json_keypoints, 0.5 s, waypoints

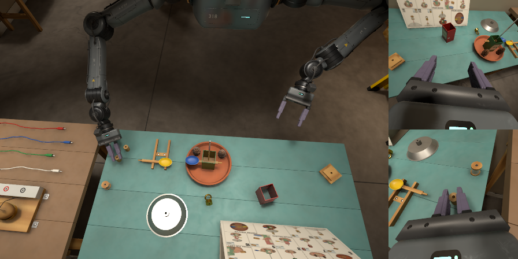R 611 -464 51, 74 36 -57, 43 -90 -1, 20. L 450 261 196, 77 -30 -57, -37 -93 1, 76. Base. Camera 953 -59 995, -47 -7 -88, -9 100 -3
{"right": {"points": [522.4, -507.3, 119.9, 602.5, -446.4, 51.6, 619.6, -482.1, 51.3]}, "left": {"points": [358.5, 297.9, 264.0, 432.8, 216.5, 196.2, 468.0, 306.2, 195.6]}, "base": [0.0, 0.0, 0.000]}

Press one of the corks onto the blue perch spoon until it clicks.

{"right": {"points": [468.6, -432.1, 155.7, 544.0, -353.7, 102.2, 555.4, -381.5, 87.9]}, "left": {"points": [342.9, 176.0, 240.3, 388.0, 69.3, 184.1, 448.5, 140.0, 176.1]}}
